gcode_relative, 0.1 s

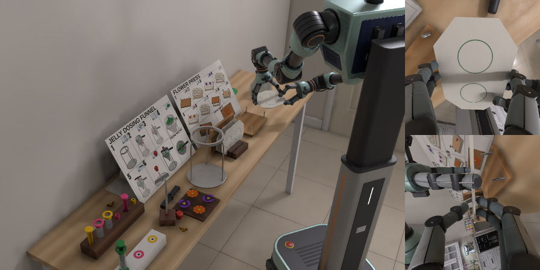R 487 55 138, 4 97 -25, -12 -24 -96, 13, tips 0 -15 146, 12 15 146, -12 14 147. L 540 109 122, -14 -18 -97, -6 -98 19, 126, tips 0 76 145, 12 -68 146, -12 -67 147. Base. Camera -1203 1132 1229, 77 -30 -56, -35 -93 1

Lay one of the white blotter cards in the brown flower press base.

T1 G91 G1 X-0.1 Y-0.6 Z0.3 A0.0 B0.0 C0.0 S16.2
T2 G91 G1 X0.0 Y0.0 Z0.0 A0.0 B0.0 C0.0 S111.3
